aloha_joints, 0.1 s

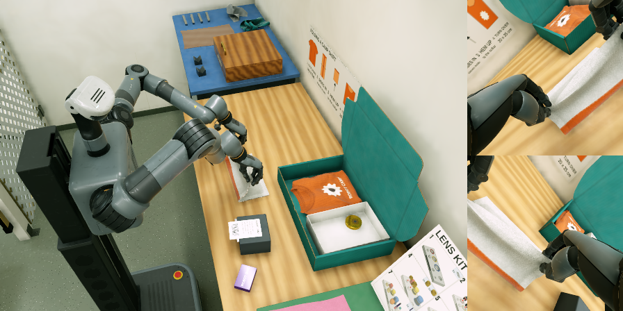R joints 125 19 -126 104 85 -43 103, 530 71 99, -16 -15 -98, 98 7 -17, 0, tips 16 43 121, 24 56 124, 6 58 124, -13 52 121. L joints 41 88 -56 124 62 -55 50, 525 286 95, -19 2 -98, -97 12 19, 0, tips 16 -43 122, 24 -56 124, 6 -57 124, -13 -52 121. Torso joints 633. Base. Camera 296 -936 1214, 13 71 -69, 97 -23 -6
[0.713, 1.536, -0.986, 2.172, 1.076, -0.967, 0.865, 0.00, 0.016, -0.043, 0.122, 0.024, -0.056, 0.124, 0.006, -0.057, 0.124, -0.013, -0.052, 0.121, 2.185, 0.326, -2.200, 1.823, 1.484, -0.750, 1.797, 0.00, 0.016, 0.043, 0.121, 0.024, 0.056, 0.124, 0.006, 0.058, 0.124, -0.013, 0.052, 0.121, 0.633, 0.000, 0.000, 0.000]

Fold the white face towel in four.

[0.732, 1.444, -1.009, 2.069, 1.066, -0.981, 0.826, 0.00, 0.021, -0.067, 0.109, 0.024, -0.041, 0.117, 0.006, -0.049, 0.120, -0.013, -0.052, 0.121, 2.122, 0.295, -2.213, 1.729, 1.498, -0.738, 1.738, 0.00, 0.020, 0.066, 0.110, 0.023, 0.040, 0.117, 0.006, 0.050, 0.120, -0.013, 0.052, 0.121, 0.632, 0.000, 0.000, 0.000]
